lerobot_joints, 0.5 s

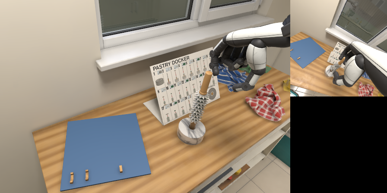R joints 39 -6 93 9 85 -75, 510 -190 411, 2 12 -99, 99 14 3, 37, tips 21 26 165, 21 107 167, 9 62 105, -14 57 94, -30 55 84. Torso joints 453. Base. Camera 165 193 725, 71 -28 -65, -33 -94 4
{"j1.pos": 39.4, "j2.pos": -6.1, "j3.pos": 92.7, "j4.pos": 8.8, "j5.pos": 85.4, "j6.pos": -74.7, "grip.pos": 27, "thumb_x.pos": 20.9, "thumb_y.pos": 26.3, "thumb_z.pos": 165.3, "index_x.pos": 21.4, "index_y.pos": 107.3, "index_z.pos": 166.9, "middle_x.pos": 9.0, "middle_y.pos": 62.1, "middle_z.pos": 105.0, "ring_x.pos": -14.1, "ring_y.pos": 57.3, "ring_z.pos": 93.7, "little_x.pos": -30.4, "little_y.pos": 55.2, "little_z.pos": 84.2, "t1.pos": 453.3, "forward.pos": 0.0, "left.pos": 0.0, "turn_left.pos": 0.0}

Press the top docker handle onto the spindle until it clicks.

{"done": true}
